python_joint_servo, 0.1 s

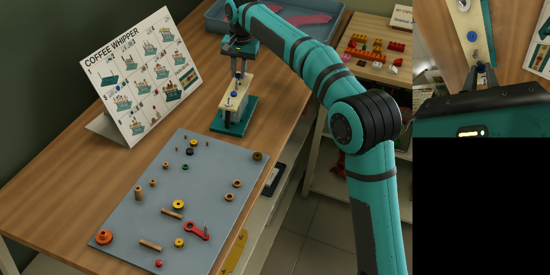R joints 60 23 71 0 86 43, 475 -720 146, 0 0 -100, 98 -22 0, 19. Camera 458 527 980, 7 -74 -67, -100 -10 1
arm.servo_j([1.050, 0.407, 1.235, 0.002, 1.497, 0.744])
arm.gripper.move(0.019)

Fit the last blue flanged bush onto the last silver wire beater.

arm.servo_j([1.050, 0.406, 1.258, 0.002, 1.474, 0.744])
arm.gripper.move(0.000)
